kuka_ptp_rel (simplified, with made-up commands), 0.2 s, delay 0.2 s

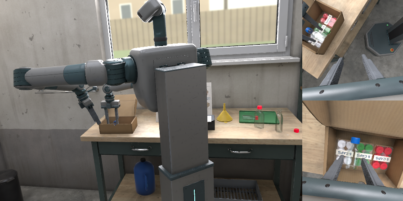R joints 71 -6 -89 54 73 -82 96, 660 119 59, 0 0 -100, -57 -82 0, 57. L joints 93 64 -112 122 92 -55 -34, 485 266 161, 1 -34 -94, -100 -3 0, 60. Torso joints 878. Base. Camera -1075 592 690, 88 -40 -26, -43 -90 -8

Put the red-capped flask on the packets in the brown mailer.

R: PTP_REL {A1 0.80, A2 6.21, A3 0.12, A4 11.97, A5 0.77, A6 -1.99, A7 5.50}
R: GRIP(60.4)
